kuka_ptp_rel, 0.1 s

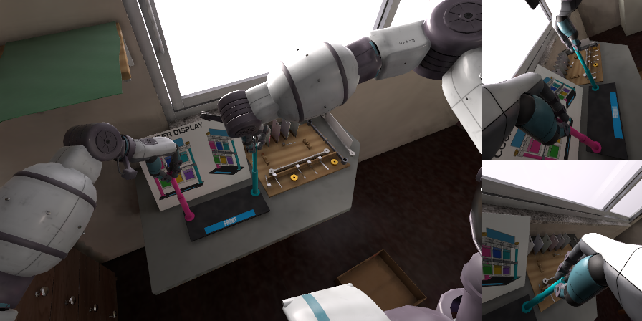R joints 138 4 -106 101 81 -99 132, 655 155 292, 0 0 -100, 77 -64 0, 4, tips 21 45 152, 30 72 155, 6 66 154. L joints 104 87 -71 113 108 -62 -27, 605 426 292, 0 0 -100, -65 76 0, 2, tips 24 -44 153, 30 -65 154, 6 -69 155. Torso joints 429. Base. Camera 132 279 865, 63 -9 -77, -21 -98 -5

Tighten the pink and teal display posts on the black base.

R: PTP_REL {A1 0.01, A2 0.06, A3 0.01, A4 0.07, A5 -0.01, A6 0.01, A7 0.02}
R: GRIP(0.0)
R: SET_thumb({thumb_x -1.9, thumb_y -6.0, thumb_z 2.0})
R: SET_index({index_x 1.0, index_y 5.0, index_z 3.0})
R: SET_middle({middle_x -0.3, middle_y 1.6, middle_z 1.2})
L: PTP_REL {A1 0.02, A2 -0.01, A3 0.01, A4 0.06, A5 -0.05, A6 -0.02, A7 0.08}
L: GRIP(0.0)
L: SET_thumb({thumb_x 1.9, thumb_y 6.2, thumb_z 2.1})
L: SET_index({index_x 0.6, index_y -3.2, index_z 1.4})
L: SET_middle({middle_x 0.0, middle_y -2.9, middle_z 2.0})
